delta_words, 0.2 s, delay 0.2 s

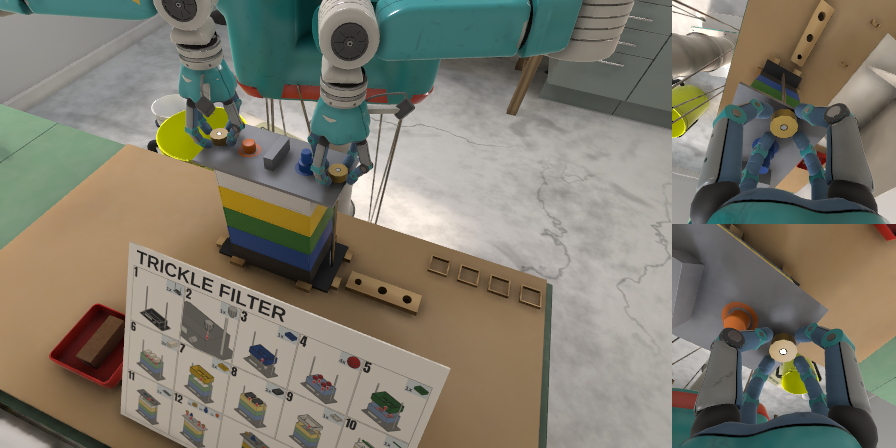R -174 415 540, 1 100 0, -84 1 55, 37, tips 0 -25 123, 25 0 123, 0 25 123, -25 0 123. L 23 414 461, 0 100 -1, 78 -1 -62, 37, tips 0 25 123, 25 0 123, 0 -25 123, -25 0 123. Base. Camera 702, 4 76 65, 100 -5 0

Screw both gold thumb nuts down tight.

R right 1 up 1 cw 1 close 10t500505500i496500500m500494500r505500500 L right 1 down 1 cw 1 close 8t500496500i496500500m500505500r505500500 B500500500
